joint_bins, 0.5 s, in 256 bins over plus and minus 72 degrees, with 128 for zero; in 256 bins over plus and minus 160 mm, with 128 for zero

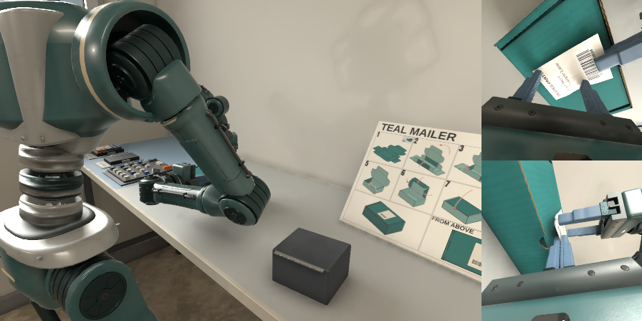R joints 29 20 -94 105 -54 -91 6, 402 -19 86, 99 -1 -14, 14 1 99, 0. L joints 95 2 -121 77 101 -60 -63, 473 -21 93, 3 -1 -100, -71 71 -3, 71. Torso joints 472. Base. Camera -274 -650 422, 77 57 -29, 59 -81 -2

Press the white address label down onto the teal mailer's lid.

128 128 128 128 128 128 128 0 126 126 125 126 129 131 127 163 129 128 128 128
